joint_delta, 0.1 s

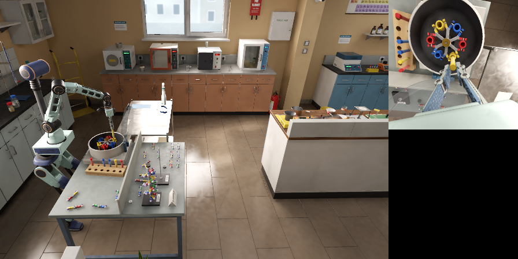R joints 14 20 38 104 -14 60 7, 464 137 281, 1 0 -100, -38 93 0, 18. Torso joints 340. Base. Camera 1115 -1753 1351, 4 86 -51, 100 -4 1

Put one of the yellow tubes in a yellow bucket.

R501500501500500500495495 B500500500
